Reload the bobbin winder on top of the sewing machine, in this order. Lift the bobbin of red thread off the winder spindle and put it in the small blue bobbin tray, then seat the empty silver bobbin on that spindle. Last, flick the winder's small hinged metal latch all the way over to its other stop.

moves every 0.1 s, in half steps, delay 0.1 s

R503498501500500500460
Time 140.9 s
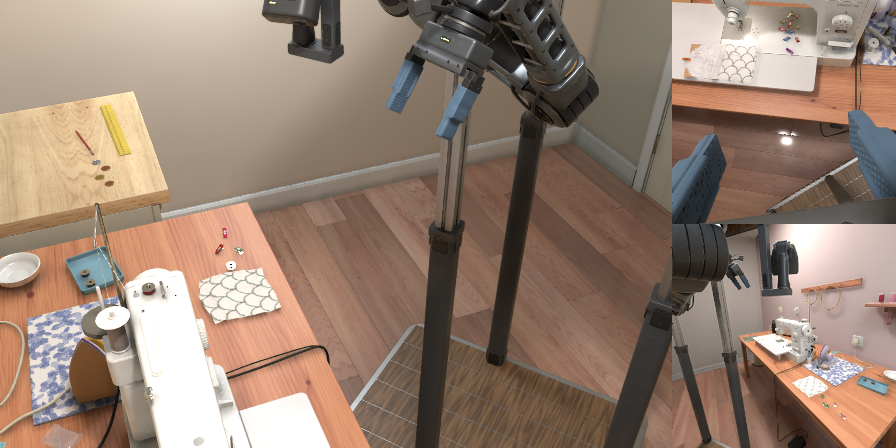C536 R529631482456583467440500580094e598649543

R505504496500500500460
R505516487503500501460
R509536472504502500500
R516558455505502502460
R524574449505502502463
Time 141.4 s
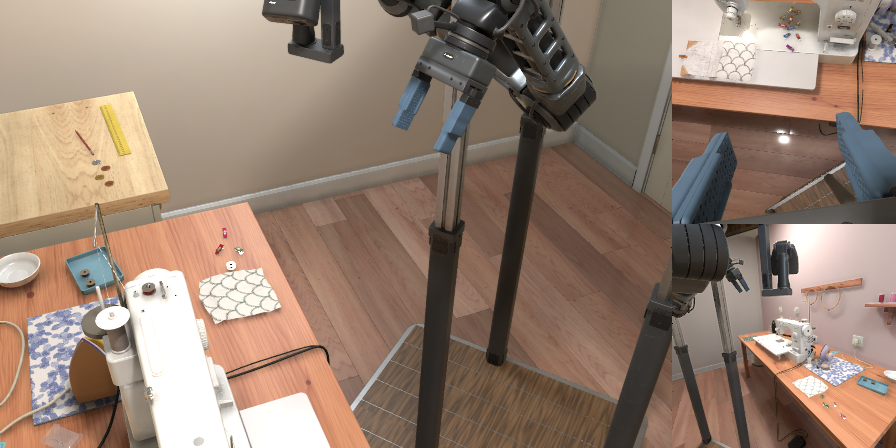C536 R530638478455584469441498581072e598651543

R529584450
R539590461e497556521
R548594475496498502500e488580530
R555588494492496502500e475604541
R560584514487494502500e462620551
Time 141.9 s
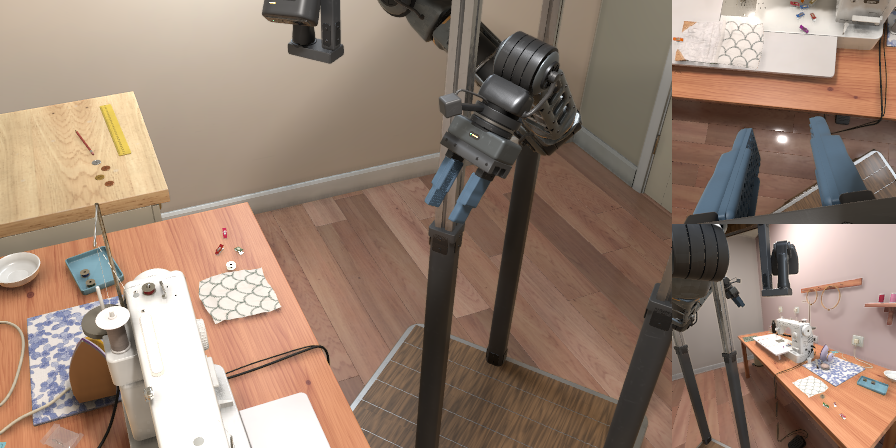C536 R538660467454584471441496581040e596667548

R564580532483494501500e451628565
R566570546481494502500e444622573
R566560559479492501500e439614580
R562552570479492501500e436600584
R559544578479492501500e432588586
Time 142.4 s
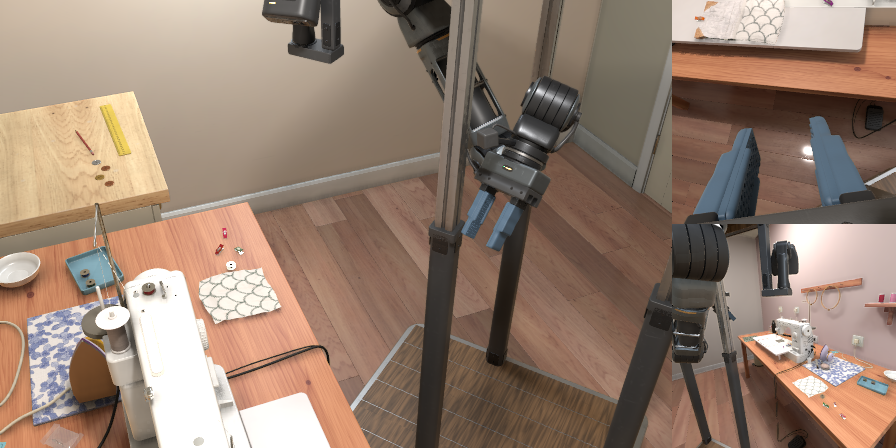C536 R556682479454576453436509577040e582699566

R556538580477492502500e434576585
R553534583476494500500e435566587
R551530589476494500500e437554586
R548526595477494502500e438546587
R543524595475496503500e439538585
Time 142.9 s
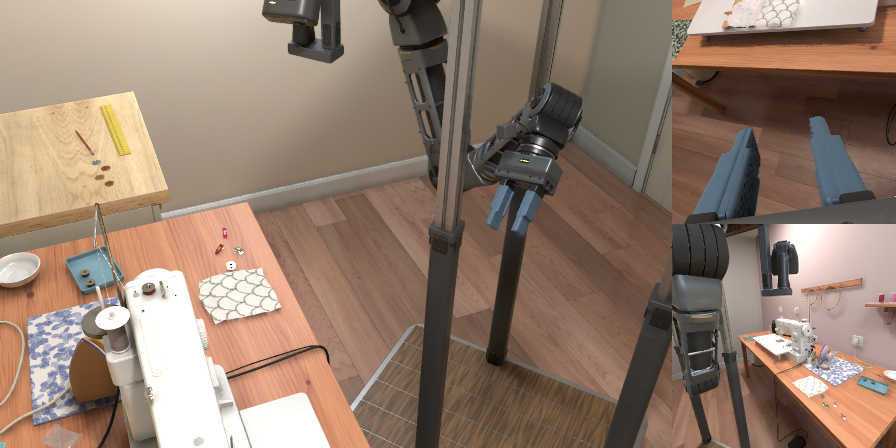C536 R571693501457563435431523569040e565719590

R539522596475496503500e439528580
R536520598478498504500e440522578
R530520599478500504500e445516580
R522520601478500504500e449512584
R512522605478502506500e450506590
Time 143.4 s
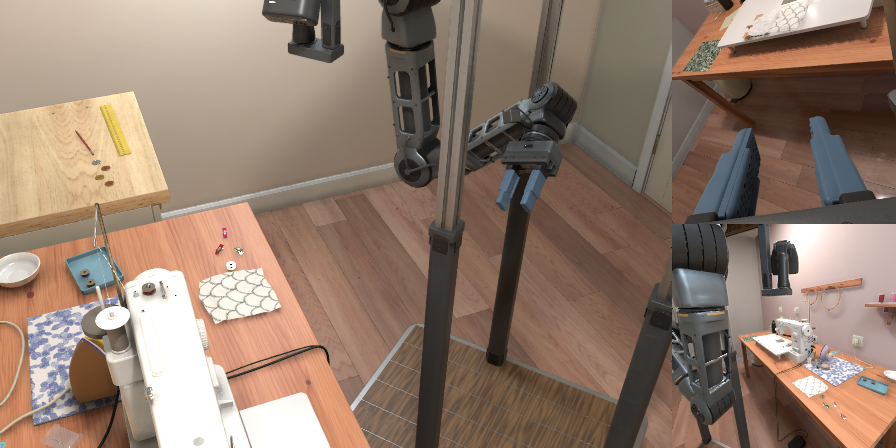C536 R580700528457545422428535560040e548727613

R497522601480508505500e455498597
R477526600483512506500e460492610
R455530590487518506500e466482623
R431532578494524505500e475470634
R411530556498528505500e490460627
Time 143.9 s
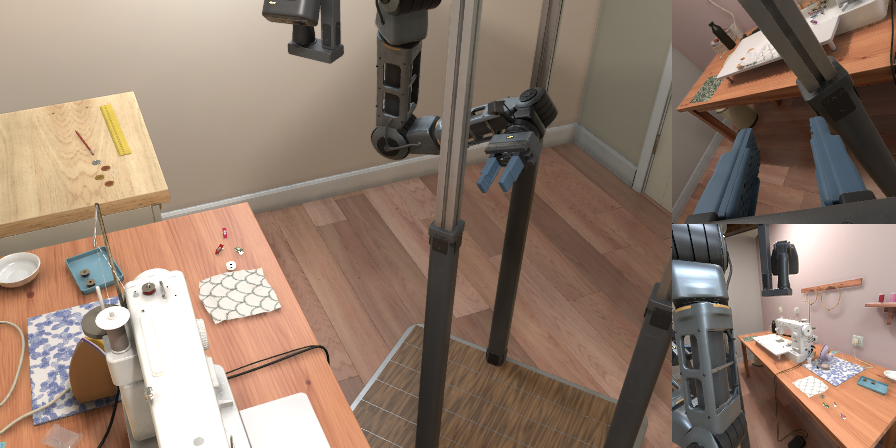C536 R574708555447530421432541561040e536725642

R396528538504530505500
R391524523508530503500
R388522507510530502500e497482539
R387518496512528501500e502492519
R388512487513526500500e512498506
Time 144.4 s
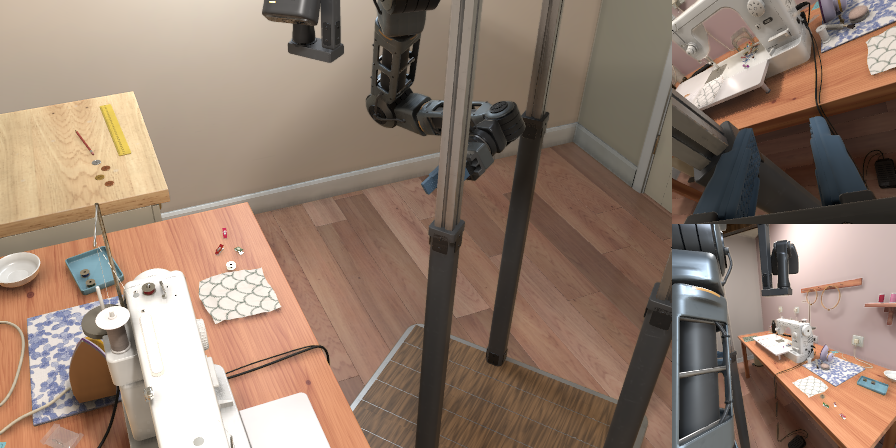C536 R545715563427532440451536579040e534717666

R389508480515526499500e520506491
R390506475515524499500e524512475
R394502469515522499500e523520460
R400496462515518499500e520524444
R401490454516514497500e516526430
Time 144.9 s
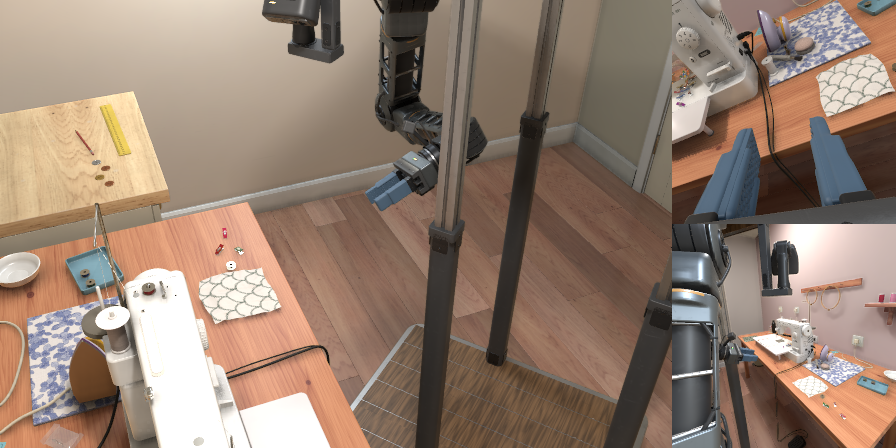C536 R515717557416540463470524592040e539719663

R404482448515508495500e510528420
R412474442513502496500e505528409
R422462433513494494500e498526399
R433452425512486492500e491520389
R443442419511482490500
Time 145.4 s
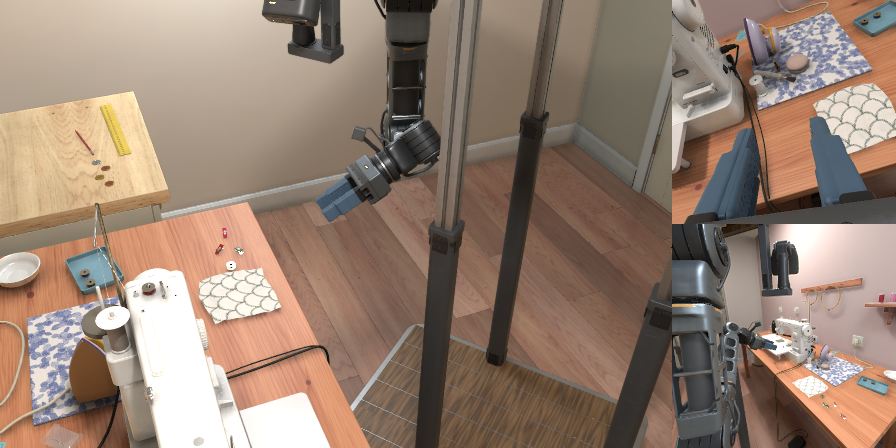C536 R490712542417548471474512596040e541726641

R454436418509478491500
R459430415507476492500
R464430420507476492500
R460432421505480493500
R455432424506486495500e469468371
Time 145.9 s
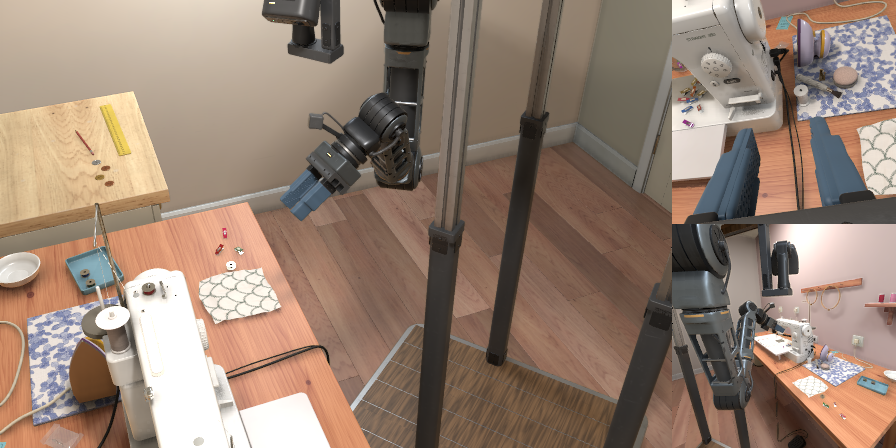C536 R478697522428558461458508590040e535727607

R449436427507492497500
R443442427508498498500
R433448430509502500500
R431454431507502501500
R431464429505504502500
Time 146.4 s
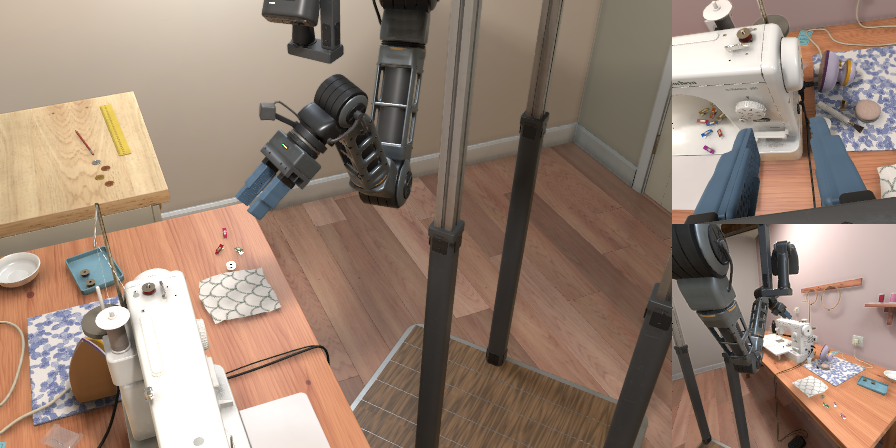C536 R460680500433563462453502588040e525715574

R427472426505504502500
R425484423
R426498420501502502500
R436510426
R447516435498496501500
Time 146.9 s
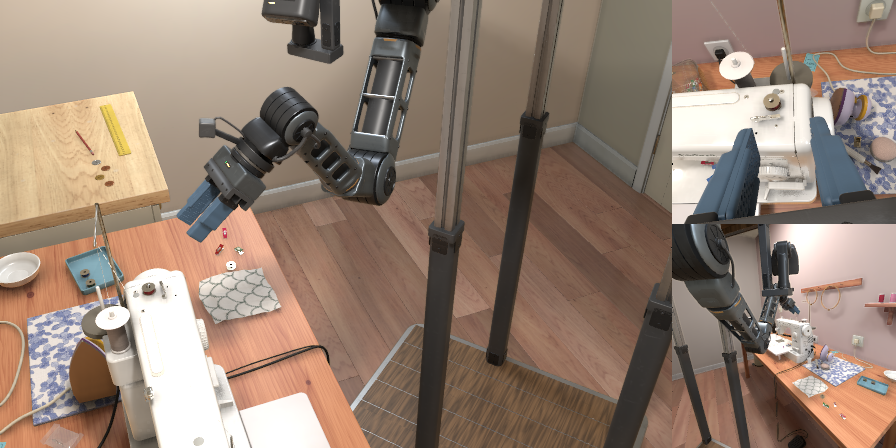C536 R442676482431565466455499589040e515701556

R462518449
R477514467497496499500
R491508480
R499502494
hold
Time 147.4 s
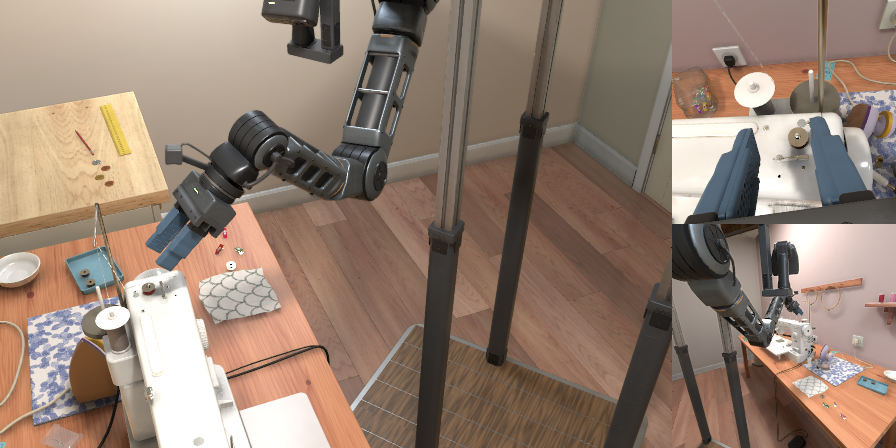C536 R431681469433565464453500588040e510695552

hold
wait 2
R505496502
R507494501
R507494501
hold
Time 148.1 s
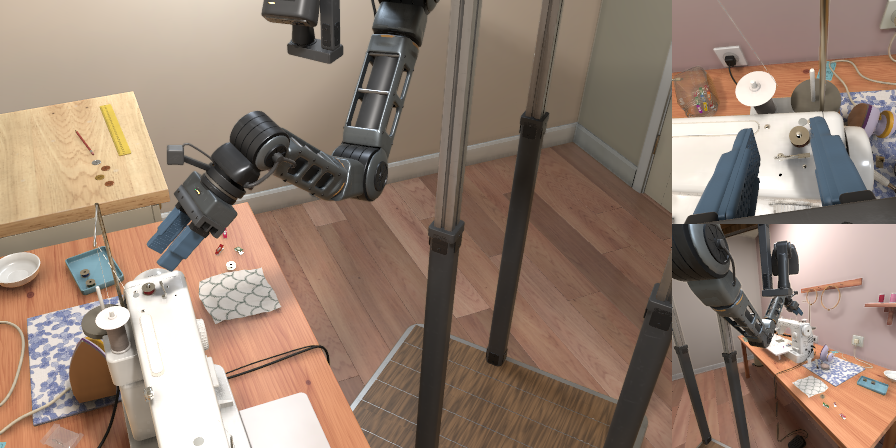C536 R432680469433565464452500588040e510695552

hold
R496506500
R488518499
R479532499
R474538497
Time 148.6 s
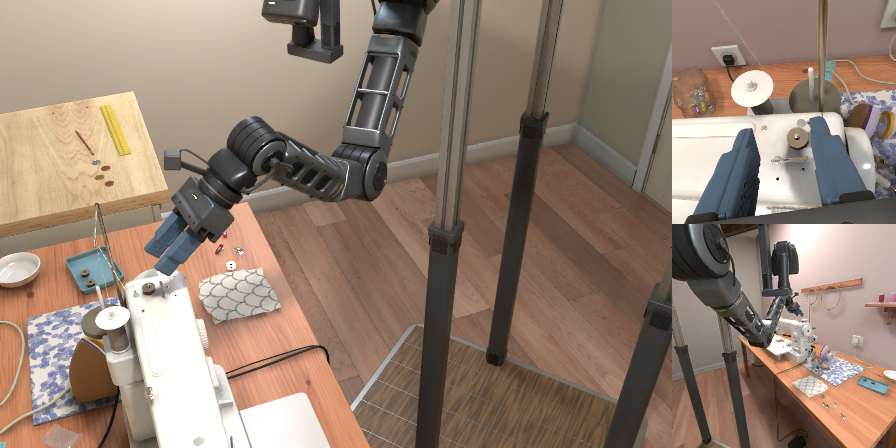C536 R430684469433565464452500588040e510695553

R475538499
R481528498498500501500
R488520497
R492514497
R497506499
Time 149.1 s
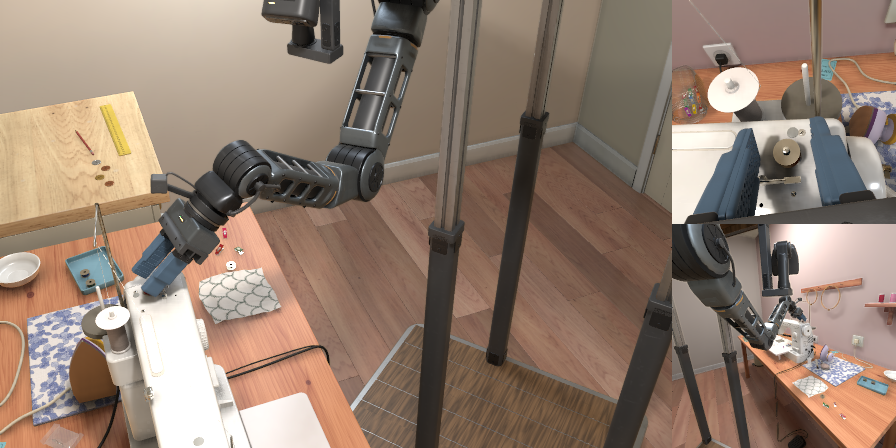C536 R424693468433564464453500588040e508697555

hold
hold
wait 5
R502496499500500500460
hold
hold
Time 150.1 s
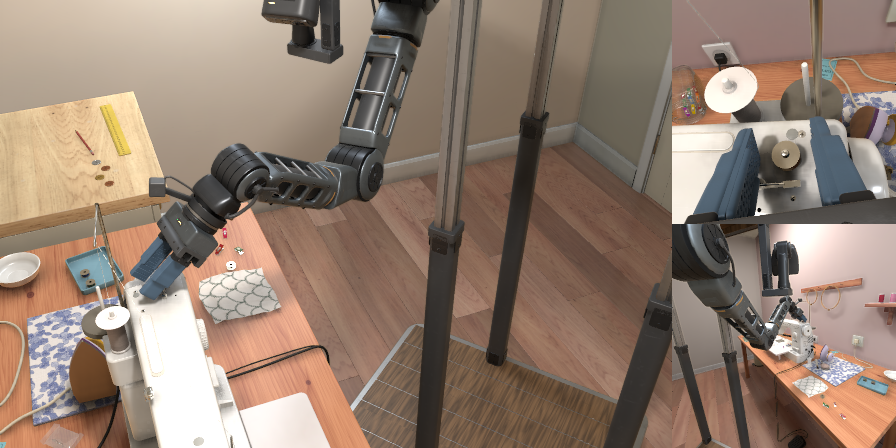C536 R423693468433564463453500588040e508697555

hold
hold
R504496503
hold
hold
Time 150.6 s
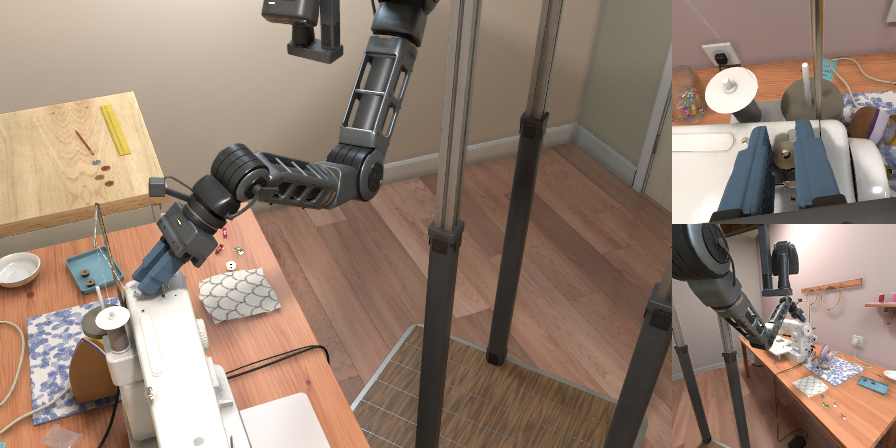C536 R423693468433564463452500588019e508697555

hold
hold
R503484501
R504472503
R502462504
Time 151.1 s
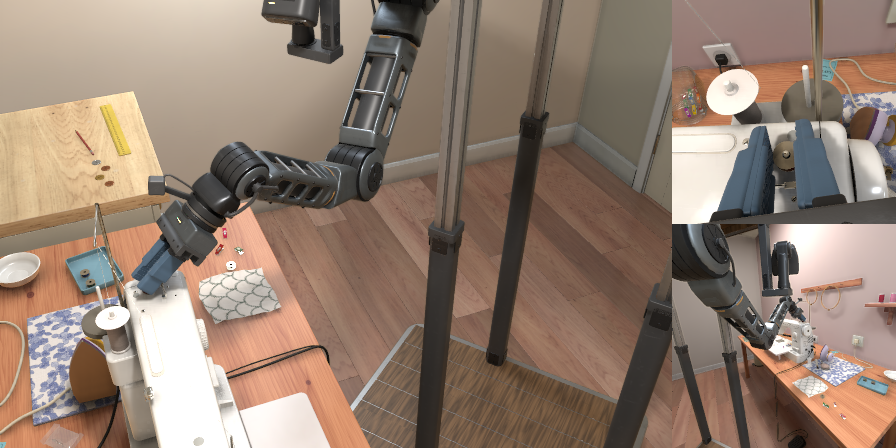C536 R423693468433564463452500588019e508697555

R498458510
R486460531500504500500
R471468556500508500500
R457482578501510502500
R452492590501510502500
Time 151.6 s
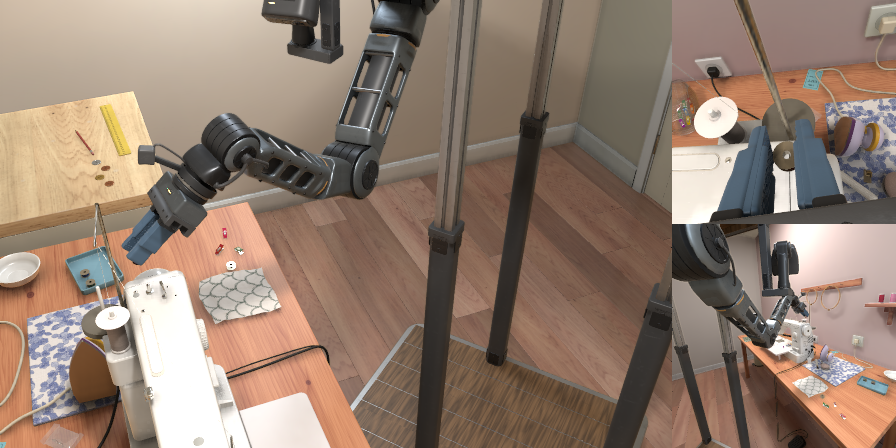C536 R418683477431564466456500590019e506695554

R448500596500510500500
R450506595500510500500
R452518594500512500500
R453530591500512500500
R457544587500512500500
